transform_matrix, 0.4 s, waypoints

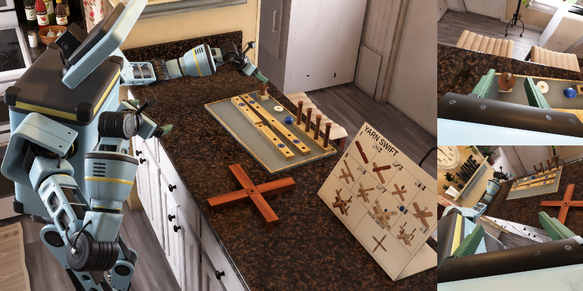R 281 -115 410, 18 90 -40, 86 -35 -38, 110. L 544 715 121, 64 38 -67, 50 -87 -2, 60. Base. Camera 636 -1348 1209, -11 81 -58, 99 14 1
right matrix: 0.485 0.855 0.182 0.281 0.276 -0.347 0.897 -0.115 0.830 -0.385 -0.404 0.410; gripper: 0.110
left matrix: 0.588 0.495 0.639 0.544 0.321 -0.869 0.378 0.715 0.742 -0.017 -0.670 0.121; gripper: 0.060
base: 0.000 0.000 0.000

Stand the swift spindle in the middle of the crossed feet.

right matrix: 0.487 0.854 0.183 0.282 0.276 -0.350 0.895 -0.115 0.829 -0.386 -0.406 0.410
left matrix: 0.587 0.496 0.640 0.557 0.320 -0.868 0.379 0.723 0.743 -0.018 -0.669 0.078
